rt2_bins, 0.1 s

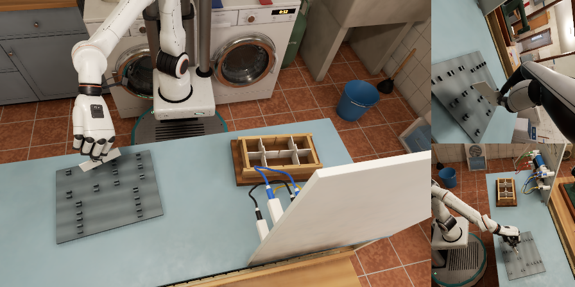R 553 -263 965, 24 -43 -87, 91 40 6, 0, tips 22 58 176, 24 77 178, 9 62 93, -13 58 84, -29 55 79. Camera 1043 23 1733, -54 11 -84, 13 99 5

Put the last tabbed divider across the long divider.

0 133 146 132 129 129 137 255 128 128 128 128 128 128 128 128 128 128 128 128 128 128 128
